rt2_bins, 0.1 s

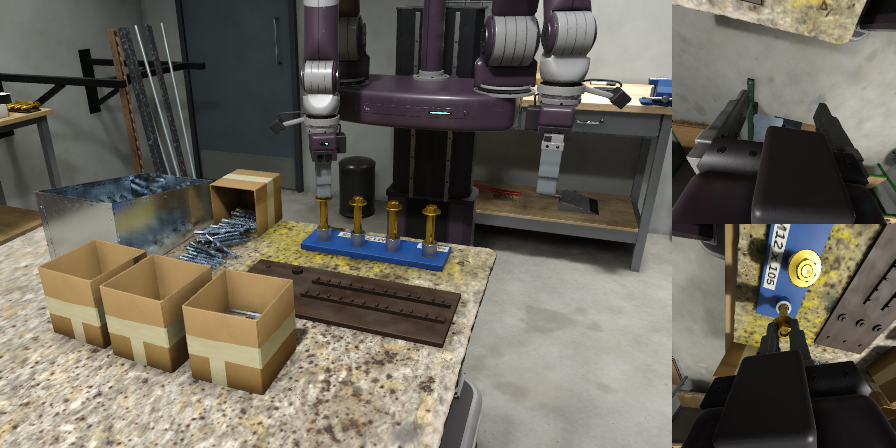R 346 -120 128, 1 0 -100, 88 47 1, 18. L 388 305 214, 0 0 -100, -100 0 0, 94. Base. Camera 1328 311 509, -85 -35 -39, -37 93 -2

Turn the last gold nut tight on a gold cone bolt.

0 128 128 128 128 128 83 226 128 128 128 128 128 128 1 128 128 128
